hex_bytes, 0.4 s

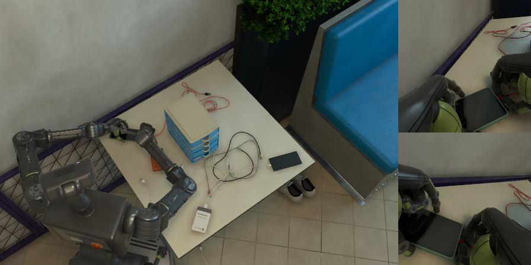R -340 1812 1040, -30 95 7, 21 0 98, 3, tips 18 33 107, 19 56 109, 7 45 63, -10 43 56, -22 42 51. L -421 1798 1053, 41 91 -6, -18 2 -98, 49, tips 18 -1 124, 14 -86 125, 6 -45 63, -10 -43 56, -22 -42 51. Base. Camera 1812, -2 86 50, 100 2 0

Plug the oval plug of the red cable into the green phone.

800800800800800800DF37FD7DB7F77EF8627F37FA7E28698027E18318017ED8307FC80A7FD8008008004867E089D7F980B75D80180080385680281F84E80181583C800800800
